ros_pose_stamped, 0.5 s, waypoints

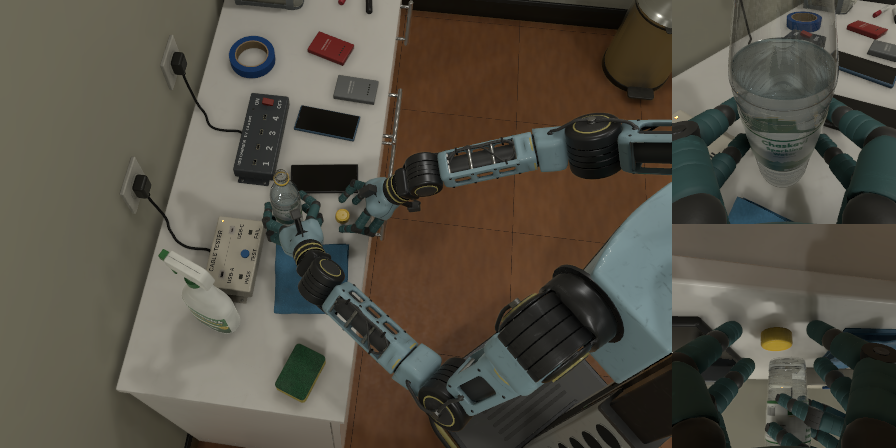R 531 217 26, 36 51 -78, -82 57 -1, 51, tips 18 -41 130, 19 26 130, -19 35 131, -19 -35 131. L 598 327 81, 90 -23 -38, -25 -97 0, 54, tips 19 34 131, 19 -36 131, -19 -37 131, -19 34 131. Camera 22 589 1314, 36 -23 -90, -58 -81 -2
right_pose: {position: {x: 0.5305, y: 0.2166, z: 0.0255}, orientation: {x: -0.436, y: 0.836, z: 0.151, w: 0.296}}
right_gripper: {position: 0.0507}
right_thumb: {thumb_x: 0.0185, thumb_y: -0.0410, thumb_z: 0.1304}
right_index: {index_x: 0.0186, index_y: 0.0259, index_z: 0.1303}
right_middle: {middle_x: -0.0186, middle_y: 0.0349, middle_z: 0.1314}
right_ring: {ring_x: -0.0186, ring_y: -0.0348, ring_z: 0.1312}
left_pose: {position: {x: 0.5978, y: 0.3271, z: 0.0806}, orientation: {x: 0.823, y: -0.103, z: 0.554, w: 0.071}}
left_gripper: {position: 0.0538}
left_thumb: {thumb_x: 0.0185, thumb_y: 0.0343, thumb_z: 0.1309}
left_index: {index_x: 0.0186, index_y: -0.0357, index_z: 0.1312}
left_middle: {middle_x: -0.0186, middle_y: -0.0366, middle_z: 0.1311}
left_ring: {ring_x: -0.0186, ring_y: 0.0342, ring_z: 0.1314}

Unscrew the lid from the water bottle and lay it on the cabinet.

right_pose: {position: {x: 0.5306, y: 0.2175, z: 0.0244}, orientation: {x: -0.437, y: 0.836, z: 0.152, w: 0.295}}
right_gripper: {position: 0.0890}
right_thumb: {thumb_x: 0.0184, thumb_y: -0.0463, thumb_z: 0.1310}
right_index: {index_x: 0.0186, index_y: 0.0569, index_z: 0.1288}
right_middle: {middle_x: -0.0186, middle_y: 0.0460, middle_z: 0.1310}
right_ring: {ring_x: -0.0186, ring_y: -0.0453, ring_z: 0.1313}
left_pose: {position: {x: 0.5580, y: 0.3387, z: 0.0877}, orientation: {x: 0.821, y: -0.107, z: 0.556, w: 0.073}}
left_gripper: {position: 0.1025}
left_thumb: {thumb_x: 0.0185, thumb_y: 0.0591, thumb_z: 0.1310}
left_index: {index_x: 0.0186, index_y: -0.0597, index_z: 0.1312}
left_middle: {middle_x: -0.0186, middle_y: -0.0595, middle_z: 0.1312}
left_ring: {ring_x: -0.0186, ring_y: 0.0593, ring_z: 0.1303}
